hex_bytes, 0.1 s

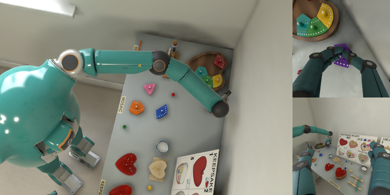R -250 1213 62, 92 7 38, 38 1 -93, 126, tips 0 -75 146, 12 74 147, -12 74 147. L 334 1545 576, 9 89 44, 70 26 -67, 2, tips 0 11 145, 12 -4 145, -12 -12 147. Base. Camera 1592, 2 93 36, 100 -2 0

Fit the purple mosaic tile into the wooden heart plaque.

80080080080080080000080080080080080080080080080080B7F77EB800800800FFF800800800800800800800800800800800800
